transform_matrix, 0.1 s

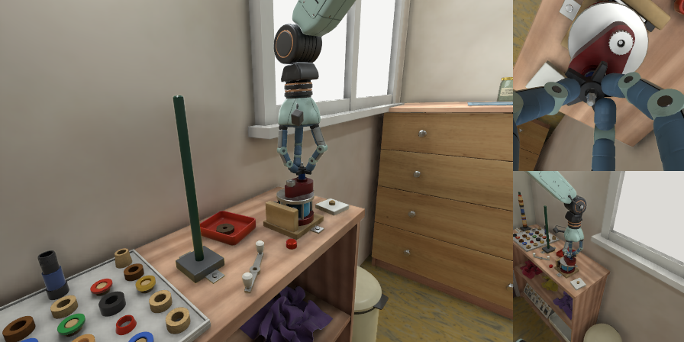R 427 -240 133, -1 -1 -100, 95 -33 -1, 17, tips 0 -26 145, 18 1 148, 1 6 143. Base. Camera 302 324 289, 37 -89 -28, -93 -37 -5
matrix: 0.325 0.946 -0.010 0.427 0.946 -0.325 -0.005 -0.240 -0.008 -0.008 -1.000 0.133; gripper: 0.017; thumb: 0.000 -0.026 0.145; index: 0.018 0.001 0.148; middle: 0.001 0.006 0.143
base: 0.000 0.000 0.000

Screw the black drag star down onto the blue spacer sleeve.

matrix: 0.415 0.910 -0.008 0.428 0.910 -0.415 0.004 -0.236 0.001 -0.009 -1.000 0.131; gripper: 0.003; thumb: 0.001 -0.012 0.140; index: -0.013 -0.007 0.130; middle: 0.010 -0.006 0.133
